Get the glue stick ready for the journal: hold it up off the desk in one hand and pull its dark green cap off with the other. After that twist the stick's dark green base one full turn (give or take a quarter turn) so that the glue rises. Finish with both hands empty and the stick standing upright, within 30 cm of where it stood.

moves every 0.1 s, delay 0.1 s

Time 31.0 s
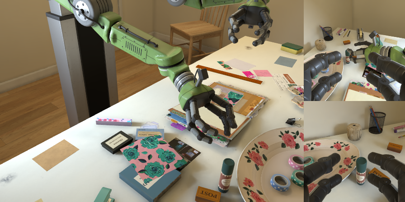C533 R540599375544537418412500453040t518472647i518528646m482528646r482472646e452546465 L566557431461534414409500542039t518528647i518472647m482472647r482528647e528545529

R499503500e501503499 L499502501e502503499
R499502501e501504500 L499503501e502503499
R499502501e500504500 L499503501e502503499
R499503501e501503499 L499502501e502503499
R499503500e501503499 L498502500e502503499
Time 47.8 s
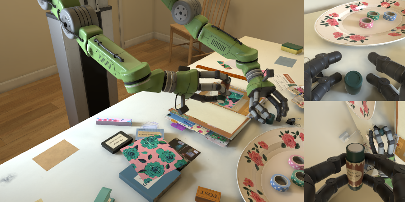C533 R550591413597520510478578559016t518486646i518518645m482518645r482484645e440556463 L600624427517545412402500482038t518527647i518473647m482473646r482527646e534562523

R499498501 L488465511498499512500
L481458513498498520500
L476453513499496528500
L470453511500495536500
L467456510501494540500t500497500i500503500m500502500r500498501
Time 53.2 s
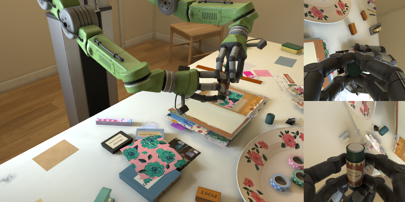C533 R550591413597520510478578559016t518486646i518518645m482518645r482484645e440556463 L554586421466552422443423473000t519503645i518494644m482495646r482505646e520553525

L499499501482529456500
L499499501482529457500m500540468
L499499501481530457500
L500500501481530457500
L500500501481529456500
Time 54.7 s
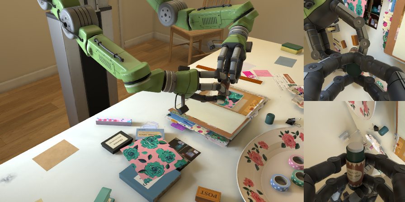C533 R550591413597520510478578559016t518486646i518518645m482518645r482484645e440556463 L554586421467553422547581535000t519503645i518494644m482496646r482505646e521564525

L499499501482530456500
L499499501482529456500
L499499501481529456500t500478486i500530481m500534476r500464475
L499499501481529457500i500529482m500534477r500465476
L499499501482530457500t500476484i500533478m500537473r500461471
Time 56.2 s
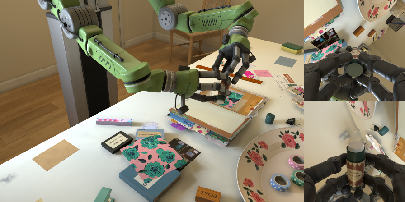C533 R550591413597520510478578559016t518487646i518518645m482518646r482484645e440556463 L554586421466553422549439438013t519515646i518487645m482487645r482514646e521568524

R499500501
Rt500528484m500456470 L500498501t500502500i500497500m500497500r500505501
L501496505i500498500r500506501
L503493509r500506501
Rm500457471 L505489516r500502500
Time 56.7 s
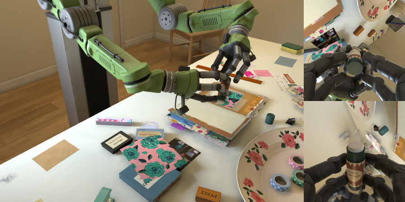C533 R550591413597520510478577560016t518486646i518518645m482518645r482484645e440556463 L554585422467553422549439438023t519519647i518480646m482481646r482520647e521568524

L507486520
L507488518r500499500
L505492512r500499500
L502495506
hold
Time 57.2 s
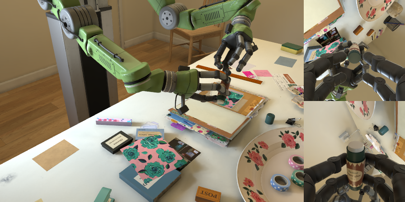C533 R550591413597520510478577560016t518487646i518518645m482518645r482484645e440556463 L558580430467553422549439438023t519520647i518480646m482480646r482521647e522568528

L499499501
hold
R499499500499500500500r500540475
R499499498494499500500 L501497504
R498499494487498501500 L503494509
R497499487475496502500 L505489516
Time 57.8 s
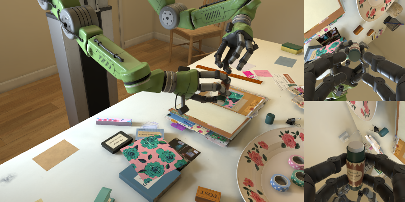C533 R550591413597521510477580555016t518486646i518518645m482518645r482484645e440556463 L558580431467553422549439438023t519520647i518480646m482480646r482520647e522568528

R495498481464494502500 L507486520
R494499477455492503500 L507488518
R494502476451491504500 L505491513
R494503474449491504500
R494506473449491504500
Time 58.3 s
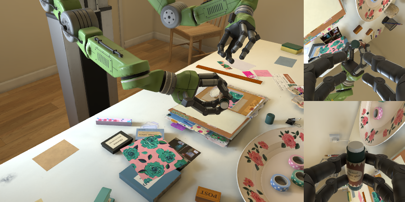C533 R548592401595531503469594485016t518486646i518518645m482518645r482484645e441558459 L562574439467553422549439438023t519520647i518480646m482480646r482520647e524568531

R494509474449491504500
R494511474449492504500 L499499501
R494517474449492503500
R494526475450491503500
R494539478456492503500
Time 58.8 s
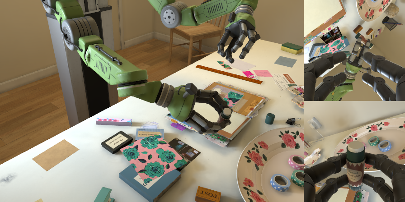C533 R545599387593534487473541413016t518486646i518518645m482518645r482484645e442564457 L561574439467553422549439438023t519520647i518480646m482480646r482520647e524568531

R495548482464494503500
R497547490478497502500
R498538496490499501500
R499526500m500456470
R499515501t500522489i500469485m500465480r500532483
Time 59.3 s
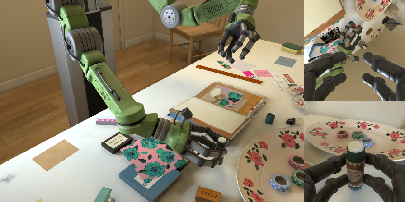C533 R543621380593530481480499402015t518486646i518518645m482518645r482484645e445570451 L561574439467553422549439438023t519520647i518480646m482480646r482520647e524568531

R499506502499500500500t500508497i500488496m500487495r500512496
R499502502t500499500i500500501m500500501r500500501
Rt500499500i500501500m500501500r500499500
R500500501t500499500i500501500m500501500r500499500
Rt500499499i500501499m500501499r500499499
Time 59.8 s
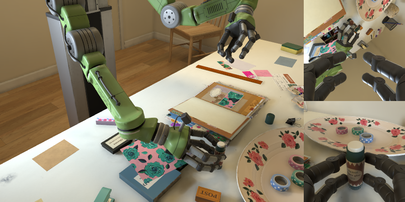C533 R543624380593530480480498402021t519484646i518520647m482521646r482482646e446570449 L561574439467553422549439438023t519520647i518480646m482480646r482520647e524568531

Rt500493500i500505500m500505500r500495500
Rt500489500i500509500m500509500r500490500
Ri500508500
Rt500495500i500503500m500504500r500495500
Rm500499500r500499500
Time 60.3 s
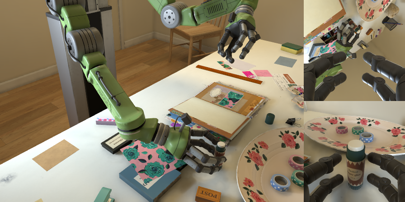C533 R543624380593530480480498402039t519473646i518528646m482529646r482473646e446570449 L561574439467553422549439438023t519520647i518480646m482480646r482520647e524568531

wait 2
R496496501t500498500i500502500m500501500r500498500
R491491503r500498500
R483483504501500502500r500498500
R477475505501500503500r500499500
R474466506501500505500
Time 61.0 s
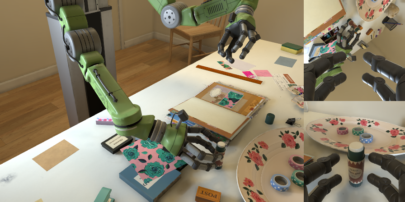C533 R540621381593531480480498402042t519471646i518529646m482528646r482471646e442571453 L562575439466553422549439438023t519520647i518480646m482480646r482520647e524568531

R475461507502500507500
R478460505503501509500
R483465504503501508500
R488475502502500506500e497487503 Le501501499
R493484501502500504500
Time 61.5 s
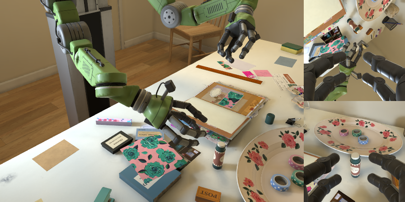C533 R528603383588543480479499402042t519471646i518529646m482528646r482471646e434569462 L561574439466553422549439438023t519520647i518480646m482480646r482520647e524568531

R497492501
R499497501500500501500
hold
hold
hold
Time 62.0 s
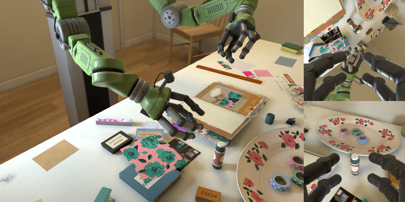C533 R526599383586547481479500402042t519471646i518529646m482528646r482471646e434566463 L561574439467553422549439438023t519520647i518480646m482480646r482520647e524568531

hold
R500499501
R501499501
hold
R500500501
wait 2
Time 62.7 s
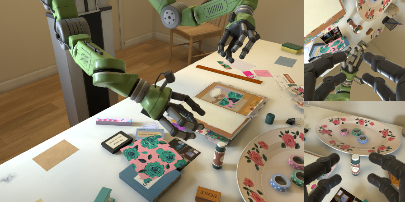C533 R527599384586547481479500402042t519471646i518529646m482528646r482471646e434566462 L561574439467553422549439438023t519520647i518480646m482480646r482520647e524568531

hold
hold
hold
hold
hold
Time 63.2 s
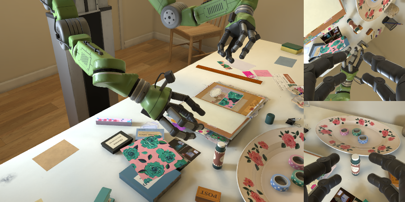C533 R527599384586547481479500402042t519471646i518529646m482528646r482471646e434566463 L561574439467553422549439438023t519520647i518480646m482480646r482520647e524568531

hold
hold
hold
hold
hold
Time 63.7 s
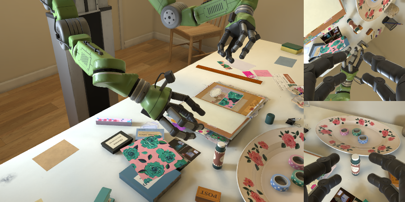C533 R527599384586547481479500402042t519471646i518529646m482528646r482471646e434566463 L561574439467553422549439438023t519520647i518480646m482480646r482520647e524568531

done
